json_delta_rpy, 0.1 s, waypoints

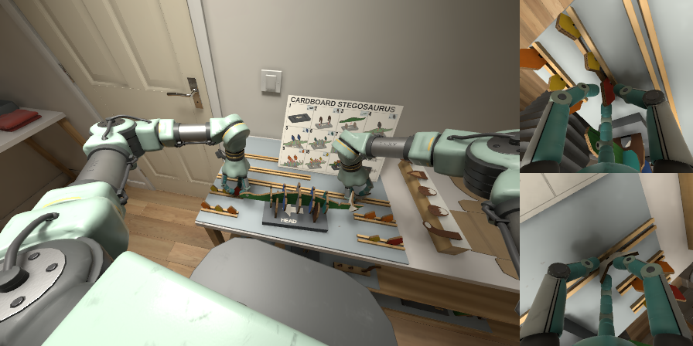R 577 -174 45, 7 -42 -91, -79 -58 21, 24, tips 0 -20 146, 17 10 146, -17 10 147. L 432 241 60, -13 -2 -99, 98 14 -14, 24, tips 0 21 147, 17 -10 146, -17 -10 146. Base. Camera 100 29 585, 62 23 -75, 35 -94 0

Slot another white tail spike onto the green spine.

{"right": {"position": {"x": -0.5, "y": -0.9, "z": 0.4}, "rotation": {"roll": 0.0, "pitch": 0.3, "yaw": -0.1}, "grip": 0.13, "thumb": {"thumb_x": 0.0, "thumb_y": 5.0, "thumb_z": 0.0}, "index": {"index_x": -4.0, "index_y": -2.0, "index_z": 0.0}, "middle": {"middle_x": 4.0, "middle_y": -2.0, "middle_z": 0.0}}, "left": {"position": {"x": -0.2, "y": 0.5, "z": 0.2}, "rotation": {"roll": 0.0, "pitch": -0.5, "yaw": -0.7}, "thumb": {"thumb_x": 0.0, "thumb_y": 0.1, "thumb_z": 0.0}, "index": {"index_x": 0.1, "index_y": 0.0, "index_z": 0.0}, "middle": {"middle_x": 1.5, "middle_y": 0.6, "middle_z": -0.6}}, "base": {"forward": -0.4, "left": -0.4, "turn_left": 0.0}}
